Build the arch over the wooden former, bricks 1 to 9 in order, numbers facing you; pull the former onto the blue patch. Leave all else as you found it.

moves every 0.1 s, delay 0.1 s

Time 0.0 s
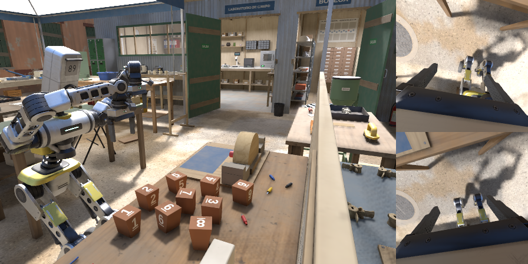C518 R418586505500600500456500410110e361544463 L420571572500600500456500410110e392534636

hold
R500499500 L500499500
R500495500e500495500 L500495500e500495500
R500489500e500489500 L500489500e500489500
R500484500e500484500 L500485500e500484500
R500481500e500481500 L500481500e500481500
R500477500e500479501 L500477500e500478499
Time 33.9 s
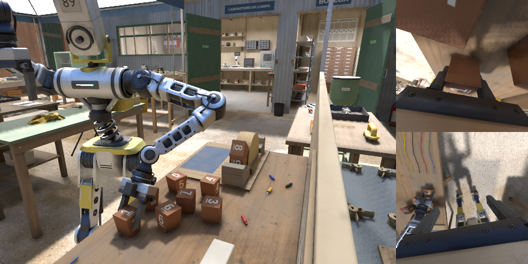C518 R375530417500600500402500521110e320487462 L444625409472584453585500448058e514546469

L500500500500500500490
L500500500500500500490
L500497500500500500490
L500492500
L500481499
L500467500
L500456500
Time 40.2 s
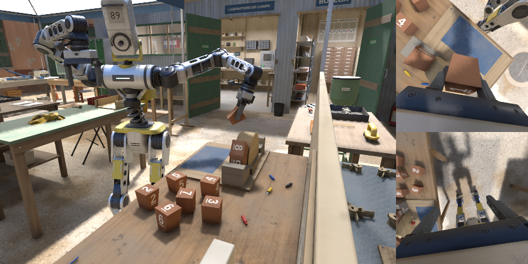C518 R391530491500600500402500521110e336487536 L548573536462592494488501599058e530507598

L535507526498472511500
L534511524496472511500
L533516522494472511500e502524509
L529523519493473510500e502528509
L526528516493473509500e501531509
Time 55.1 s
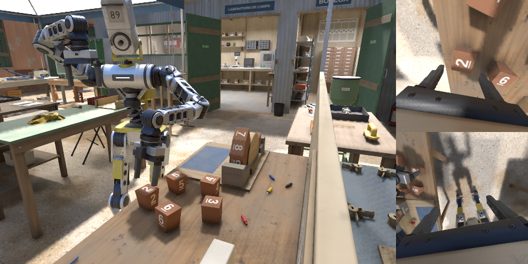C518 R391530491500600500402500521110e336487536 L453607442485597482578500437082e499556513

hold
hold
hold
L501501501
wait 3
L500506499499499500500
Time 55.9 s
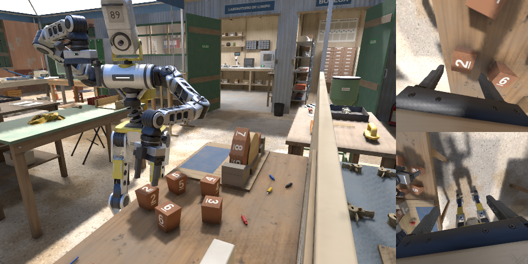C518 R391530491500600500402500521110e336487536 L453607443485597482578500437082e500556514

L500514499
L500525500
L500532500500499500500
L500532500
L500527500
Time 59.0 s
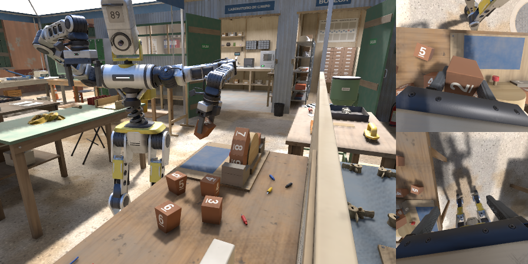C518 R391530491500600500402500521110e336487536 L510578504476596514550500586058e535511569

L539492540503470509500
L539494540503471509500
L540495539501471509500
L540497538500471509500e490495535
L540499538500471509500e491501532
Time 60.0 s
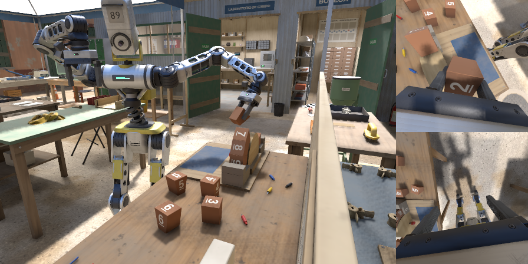C518 R391530491500600500402500521110e336487536 L553577546451580466444501583058e526507605

L536522525494472506500
L529527518494475505500
L520526510495480504500
L512522503497485503500
L506515500498490501500
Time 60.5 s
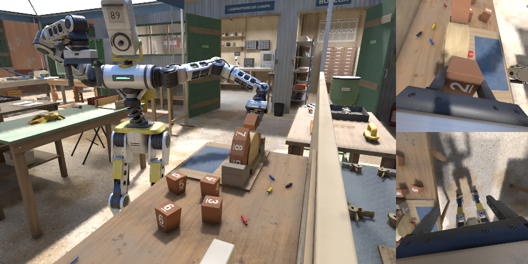C518 R391529491500600500402500521110e336487536 L569590556465571438413500549058e526521611

L502509499499494500500
hold
L500500500
hold
hold
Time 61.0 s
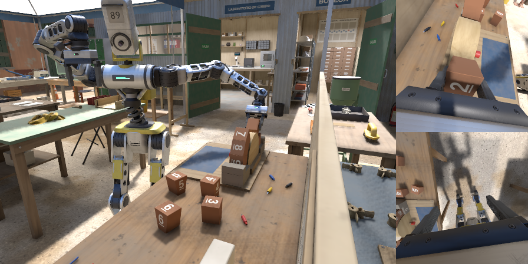C518 R391530491500600500402500521110e336487536 L570594556470570435409500542058e526522612

hold
L499499500499500500500
L500500499
L501502497
L501506495500501501500
L500511493
L500512494
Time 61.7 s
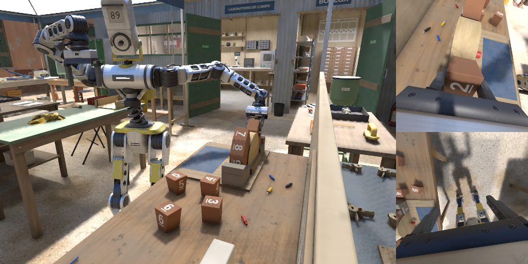C518 R391530491500600500402500521110e336487536 L570596554469569435410500543058e527525610

L499510496
L499506498
L499503499
L500501499500500500524
hold
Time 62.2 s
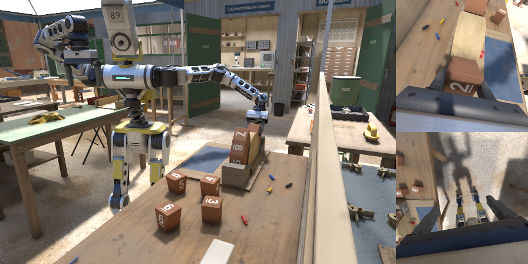C518 R391530491500600500402500521110e336487536 L570600552469569435410500543058e528526609

hold
hold
L500497502
L501490504
L503477507
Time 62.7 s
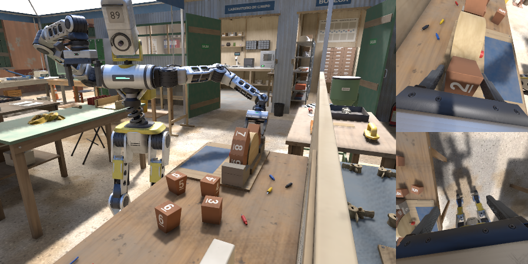C518 R391530491500600500402500521110e336487536 L570598553469569435410500543082e528525609

L504461509
L504449509
L502443506
L501449502e492476504
L500463500
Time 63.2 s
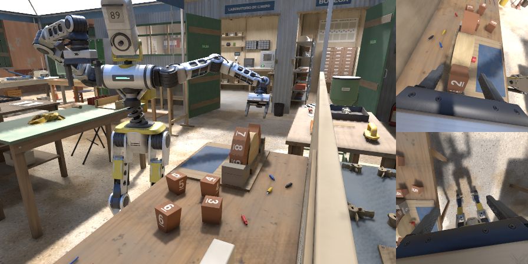C518 R391530491500600500402500521110e336487536 L572573556469569435410500543082e524511612

L500479500
hold
hold
hold
L500500499 B504500500
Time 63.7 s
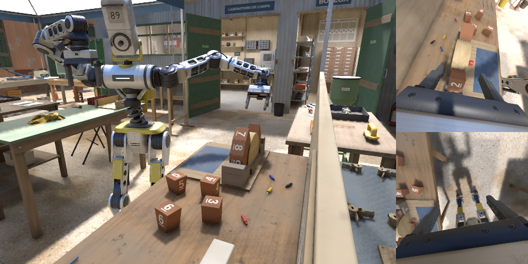C518 R391530491500600500402500521110e336487536 L572568556469569435410500543082e523509612

B513500500
B527500500
B540500501
B551500501
B557500501
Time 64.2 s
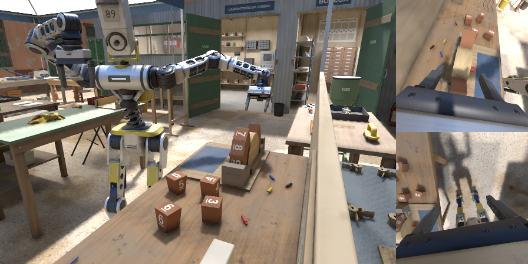C518 R388529476500600500402500521110e333487520 L569567541469569435410500543082e519509596

B561500501
L500500500 B561500501
B557500501
B550500500
B540500500
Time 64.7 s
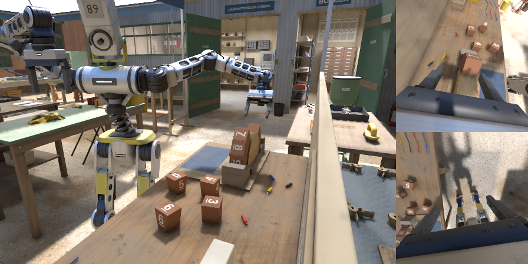C518 R382530444500600500402500520110e326487489 L562568510469569435409500542082e513509566

B528500500
B514500501
hold
hold
hold
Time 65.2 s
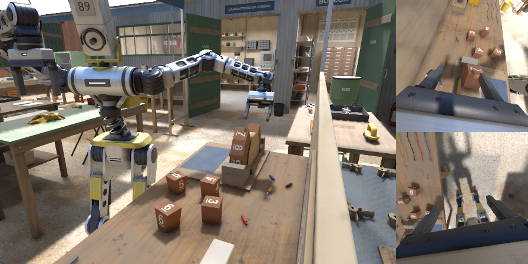C518 R380529437500600500402500520110e325487482 L561567503469569435409500542082e511509559

hold
hold
hold
hold
L498500498500501500500
L494500494501504500500
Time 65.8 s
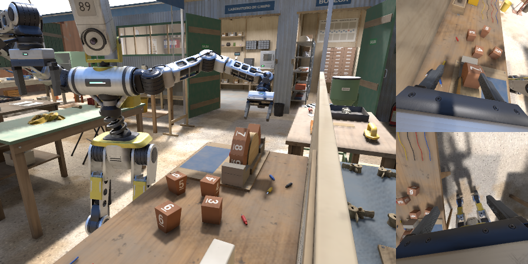C518 R380530437500600500402500520110e325487482 L561567503469569435409500542082e511509559

L483504485503510498500
L472509475504516497500
L462514465505521496500
L456517460506525496500
L454518459505527495500
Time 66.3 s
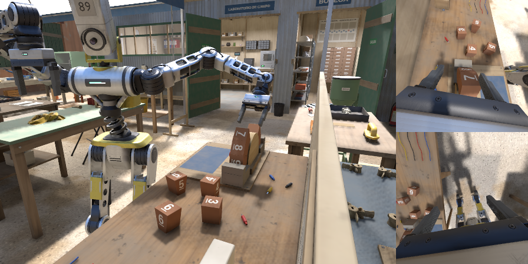C518 R380530437500600500402500520110e325487482 L547572490457575450424500565082e514504551

L455519459505527494500e513499471
L456519459504527493500e514503468
L457519458503527493500e514505463
L457519458503526493500e514509459
L458520458502526493500
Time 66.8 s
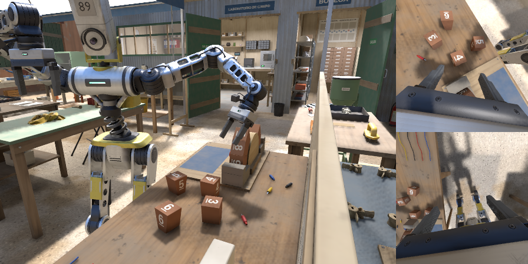C518 R380530437500600500402500520110e325487482 L522582468448584482466500594082e521506533

L458520458501527493500
L459520458500527492500
L459520458499526492500
L459520458498526492500
L460520457498526492500
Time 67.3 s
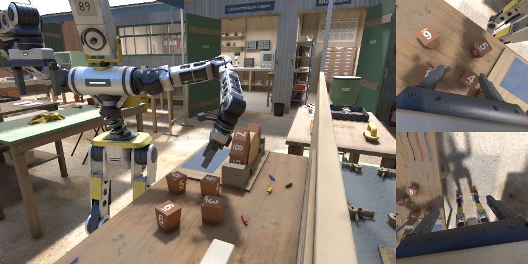C518 R380530437500600500402500520110e325487482 L500593445458591507517500599082e525522506

L461520456497526493500
L462519457496525494500
L465517461496523494500e473535452
L471514468496519495500
L478511476497515496500
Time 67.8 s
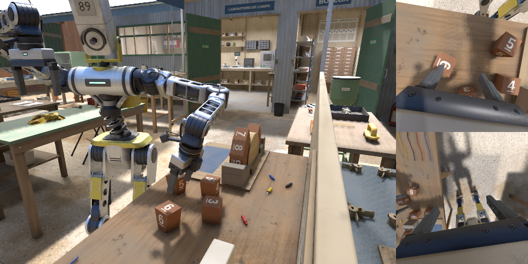C518 R380530437500600500402500520110e325487482 L479603422476595518559500581082e513545480

L486508485498509497500
L492504491498505499500
hold
hold
L500500500500500500500
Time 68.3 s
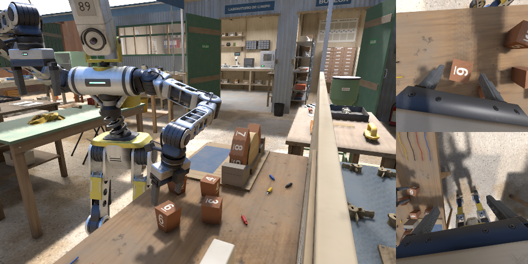C518 R380530437500600500402500520110e325487482 L474606416481597518569500573082e509547475

L500500500
L500501500
L501506500
L501514500
L500525500
L500533501501500499500
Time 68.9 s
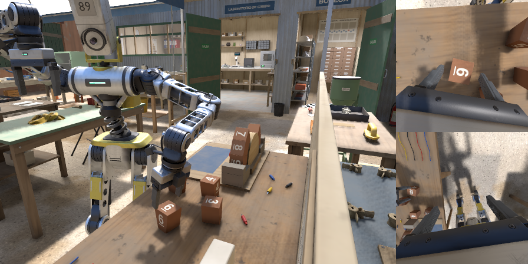C518 R380530437500600500402500520110e325487482 L474612416481597518569500573082e508549474

L500533500
L501528500
L501519500
L500510500499500500460
L499504500499500500460
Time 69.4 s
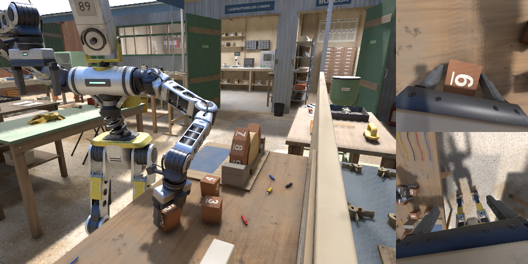C518 R380530437500600500402500520110e325487482 L474625417482597518569499573080e505554473

L500501500500500500460
L501500500500500500460
L501499500500500500490
L501494501500500500490
L502486502500501500490
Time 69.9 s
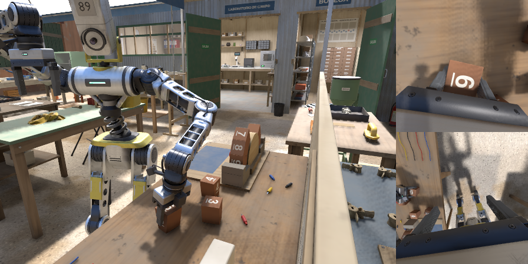C518 R380530437500600500402500520110e325487482 L475625417482597518569499573058e506554474

L506472508501503501500
L512460517502507501500
L521456528502511502500
L527457537503513503500
L531459542504514503500
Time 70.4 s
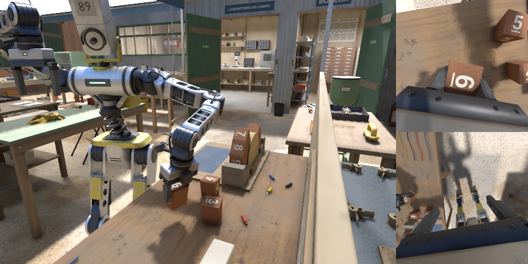C518 R380530437500600500402500520110e325487482 L483606428482596524579499562058e516543483

L532460543504515503500
L532461544504516502500
L533461544505516502500
L534462545505515502500
L535464545505515502500
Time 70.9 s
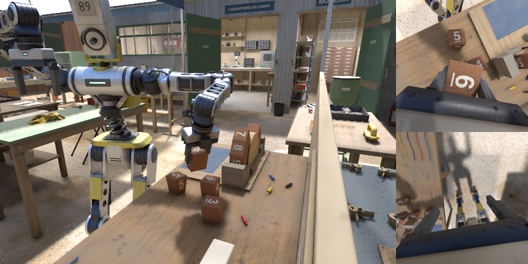C518 R380530437500600500402500520110e325487482 L501585452487593535593499537058e524526502

L535465546505516502500e504472540
L535466546505516501500e500472539
L536468547505515501500e494461539
L537470548505515501500e486449536
L538472548504515500500e478443532
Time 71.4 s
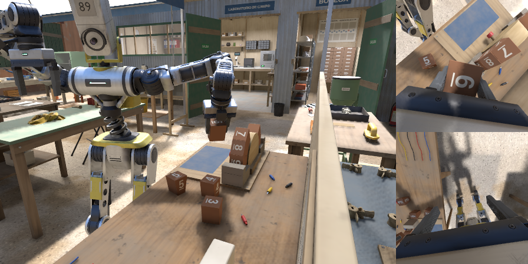C518 R380530437500600500402500520110e325487482 L520568477496589545600500509058e522505523

L538474548504515500500e473447528
L538478548505515500500e476463527
L539484549505516499500
L540495549505516499500
L538506546504515499500e492503528
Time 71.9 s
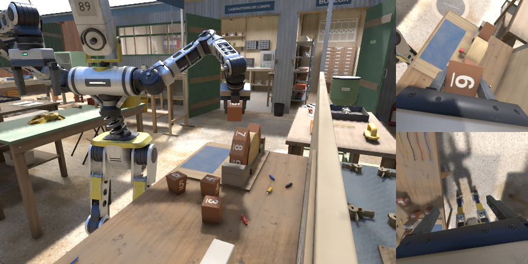C518 R380530437500600500402500520110e325487482 L541559503511585551598500480058e511488539

L531521538504514499500e498510521
L524532528504513499500
L515533517503511499500
L508528508502508499500
L504520503501506499500
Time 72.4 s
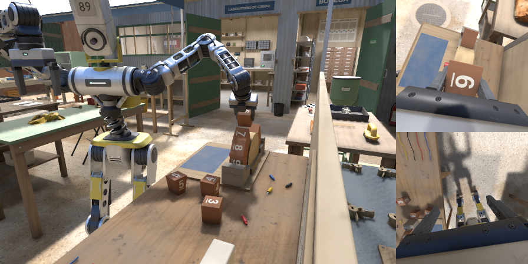C518 R380530437500600500402500520110e325487482 L553573517523582552592500460058e511492545

L502511500
L500504500
hold
hold
L500499499501500500500
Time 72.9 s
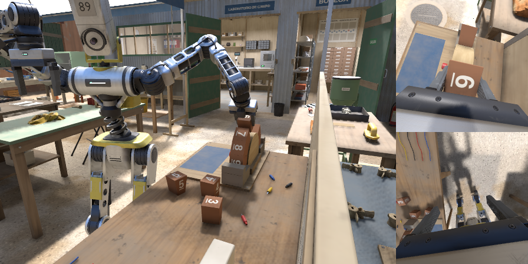C518 R380530437500600500402500520110e325487482 L553576518524582552591500457058e512493544

hold
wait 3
L499499500
L499499501
hold
hold
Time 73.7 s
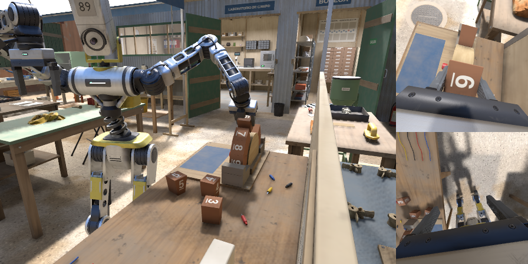C518 R380530437500600500402500520110e325487482 L553576518524582553591500457058e512493544

hold
L500502499
L499506497499501499500
L498511496
L498514495
L498513496
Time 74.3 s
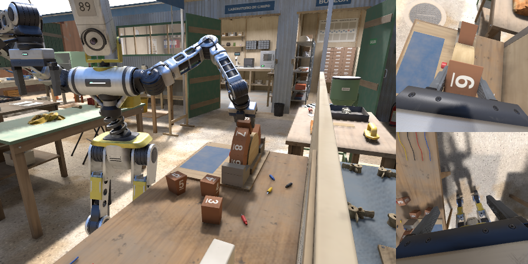C518 R380530437500600500402500520110e325487482 L552580517525582551590499457058e514495542

L498509496
L499504498
L499502499500500500524
hold
hold
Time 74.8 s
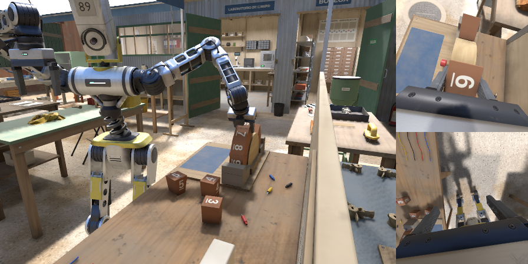C518 R380529437500600500402500520110e325487482 L552584515526582552590499457080e515496540

hold
L500499500
L499494499e499501504
L498488496
L495480489499499501500
L491474481498499501500
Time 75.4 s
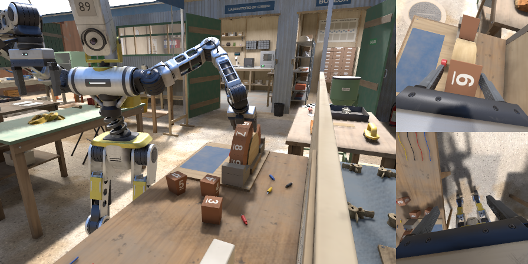C518 R380530437500600500402500520110e325487482 L551580514525582551590499457082e514495541

L485482469496499502500
L480496458493498503500
L477510450491497504500e515518480
L475518446491497504500
L474522445490497504500
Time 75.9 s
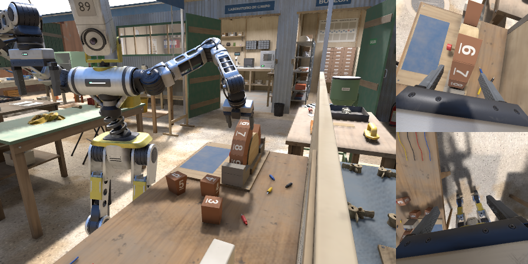C518 R380529437500600500402500520110e325487482 L541577493519589542592499460082e519501533

L474523445489497504500
L475523445489497505500
L475523445490497504500
L475524445489497504500
L475524446489497504500
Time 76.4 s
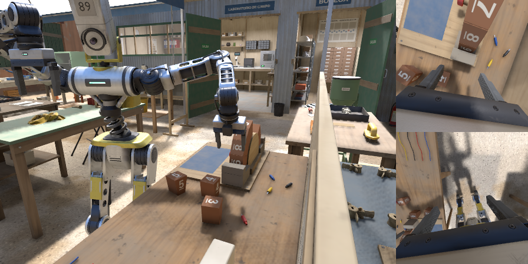C518 R380530437500600500402500520110e325487482 L527590463510596526594499466082e525514515

L475523446489497503500
L476522447489498503500
L477521450490498503500
L480519454491498503500
L484515463492498502500
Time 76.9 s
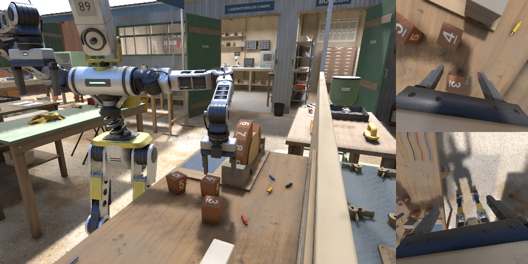C518 R380530437500600500402500520110e325487482 L514602435503600508596500471082e523530498

L488511473494498501500
L492507484496499501500
L496504491
L499502496499500500500
hold
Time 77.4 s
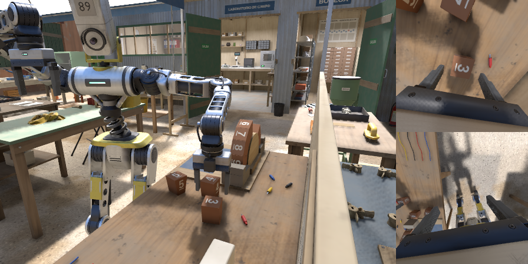C518 R380530437500600500402500520110e325487482 L509606424500600500596500473082e521535493

hold
hold
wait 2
L500506500
L501514500
L501525499
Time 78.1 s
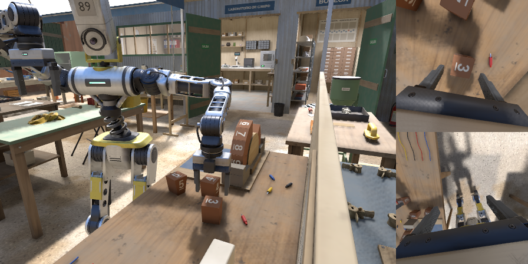C518 R380530437500600500402500520110e325487482 L509608424501600500596499473082e521536493

L500533499
L500533500
L500528500
L500519500
L500510500500500500460e498502496
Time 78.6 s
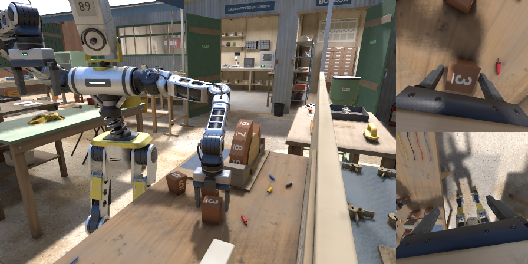C518 R380530437500600500402500520110e325487482 L510624424500600500596500473082e519542490

L501503500500500500460e500497499
L500500500500500500460
L500500500500500500490
L500499500500500500490
L500494500500500500490
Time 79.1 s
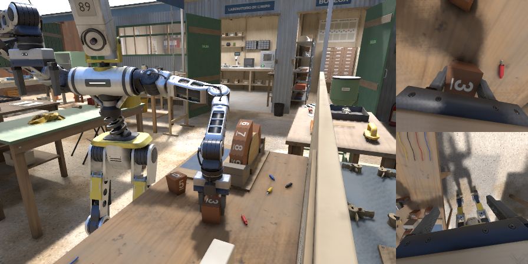C518 R380530437500600500402500520110e325488482 L510625424500600500596500473058e519541489

L500485500
L500467499
L500451500
L500440500
L500436500
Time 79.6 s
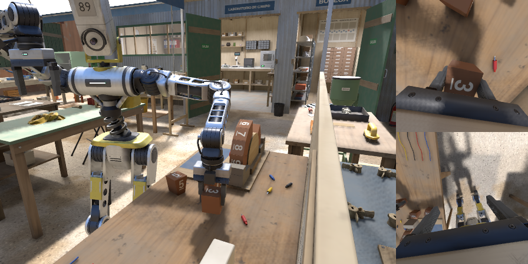C518 R380530437500600500402500520110e325487482 L510609424501600500596500473058e521535493

L499435500
L499435500
L500437500
L500443500
L500458500
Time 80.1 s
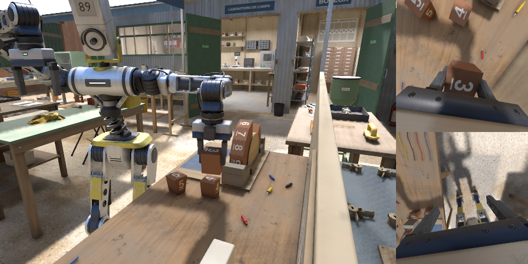C518 R380530437500600500402500520110e325487482 L510575424500600500596500473058e522531493

L500473500
L500487500
L500495500
hold
hold
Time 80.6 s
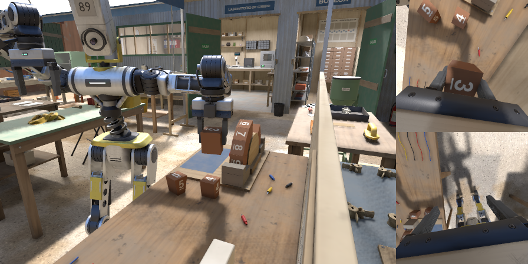C518 R380530437500600500402500520110e325487482 L510565424500600500596500473058e521531492

B497500500
B489500500
B477500500
B465500500
B455500500
B447500500
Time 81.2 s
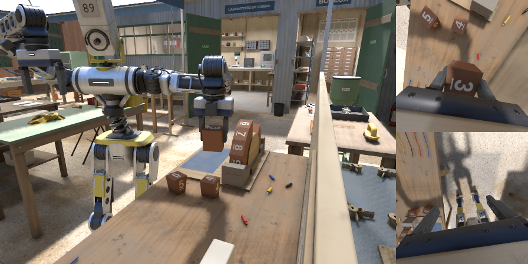C518 R383530448500600500402500520110e328488495 L512565435500600501596500473058e524531505

B441500500
B437500500
B435500500
B435500500
B438500500
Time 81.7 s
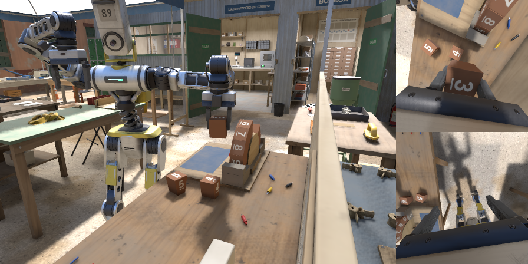C518 R389530481500600500402500520110e335487529 L519565467500600500596500473058e531531539

B443500500
B450500500
B458500500
B468500500
B480500500
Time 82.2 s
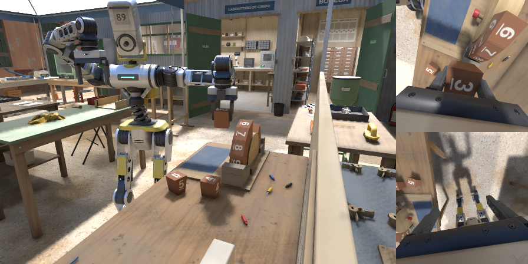C518 R395529508500600500402500520110e340487554 L524565495500600500596500473058e536531564

B492500500
hold
hold
hold
hold
